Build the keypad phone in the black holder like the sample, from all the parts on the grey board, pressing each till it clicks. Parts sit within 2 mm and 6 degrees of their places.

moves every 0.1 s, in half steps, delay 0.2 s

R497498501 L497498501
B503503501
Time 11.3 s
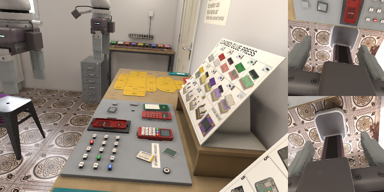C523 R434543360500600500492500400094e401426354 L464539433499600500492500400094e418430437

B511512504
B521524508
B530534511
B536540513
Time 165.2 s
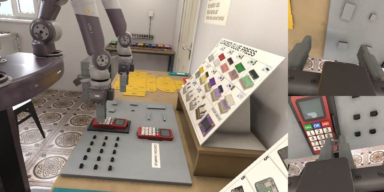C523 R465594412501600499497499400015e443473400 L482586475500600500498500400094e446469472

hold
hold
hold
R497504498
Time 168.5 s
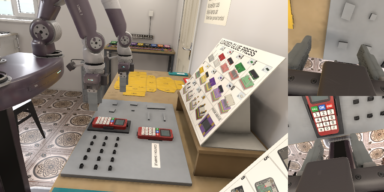C523 R463577411501600500498500400080e432461394 L482586475500600500498500400094e446469472

hold
hold
hold
hold
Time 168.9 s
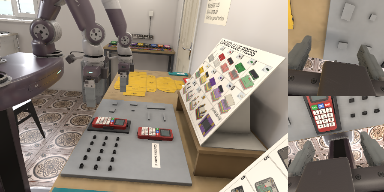C523 R463574410500600500497500400094e430459392 L482586475500600500498500400094e446469472

hold
hold
hold
hold
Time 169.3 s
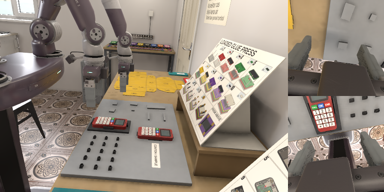C523 R463574410500600500497500400094e430459393 L482586475500600500498500400094e446469472

hold
hold
hold
hold
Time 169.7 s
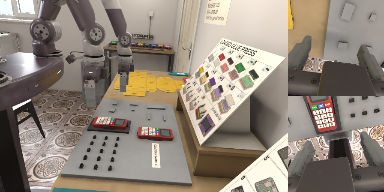C523 R463574410500600500497500400094e430459393 L482586475500600500498500400094e446469472

done
